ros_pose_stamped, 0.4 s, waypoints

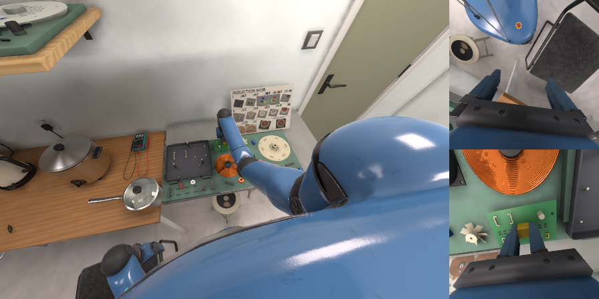R 617 -295 863, 0 0 -100, 27 96 0, 23. L 221 248 861, 0 0 -100, -20 98 0, 94. Base. Camera 95 -33 1620, 51 -26 -82, -45 -89 0
right_pose: {position: {x: 0.6168, y: -0.2945, z: 0.8627}, orientation: {x: -0.136, y: -0.991, z: -0.002, w: 0.001}}
right_gripper: {position: 0.0230}
left_pose: {position: {x: 0.2209, y: 0.2479, z: 0.8610}, orientation: {x: 0.100, y: -0.995, z: 0.001, w: 0.002}}
left_gripper: {position: 0.0940}
base: {forward: 0.0000, left: 0.0000, turn_left: 0.000}

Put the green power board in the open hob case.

right_pose: {position: {x: 0.6072, y: -0.2559, z: 0.9064}, orientation: {x: 0.094, y: -0.996, z: -0.002, w: -0.001}}
right_gripper: {position: 0.0000}
left_pose: {position: {x: 0.2207, y: 0.2481, z: 0.8610}, orientation: {x: 0.100, y: -0.995, z: 0.001, w: 0.001}}
base: {forward: 0.0001, left: -0.0001, turn_left: 0.000}
